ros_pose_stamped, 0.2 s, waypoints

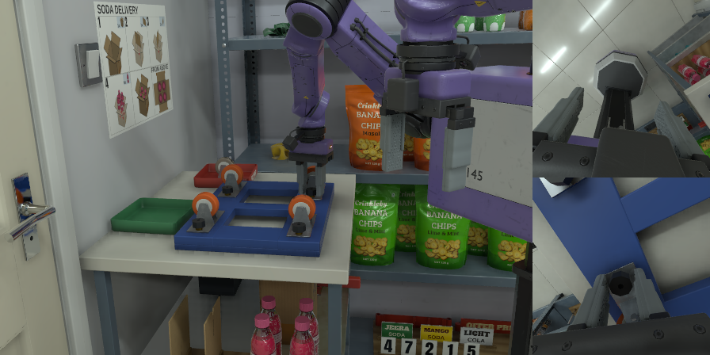R 153 -513 56, 0 0 -100, 58 -81 0, 34. L 356 47 265, 0 0 -100, 0 -100 0, 94. Base. Camera 822 514 447, -45 -85 -28, -88 48 -3
right_pose: {position: {x: 0.1529, y: -0.5125, z: 0.0556}, orientation: {x: -0.952, y: -0.305, z: 0.000, w: 0.001}}
right_gripper: {position: 0.0340}
left_pose: {position: {x: 0.3559, y: 0.0467, z: 0.2648}, orientation: {x: 1.000, y: 0.001, z: 0.000, w: 0.001}}
left_gripper: {position: 0.0940}
base: {forward: 0.0000, left: 0.0000, turn_left: 0.000}

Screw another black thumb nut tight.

right_pose: {position: {x: 0.1530, y: -0.5124, z: 0.0555}, orientation: {x: -0.834, y: -0.552, z: 0.001, w: 0.001}}
left_pose: {position: {x: 0.3556, y: 0.0468, z: 0.2648}, orientation: {x: 1.000, y: 0.000, z: 0.000, w: 0.001}}
base: {forward: 0.0013, left: 0.0000, turn_left: -0.001}
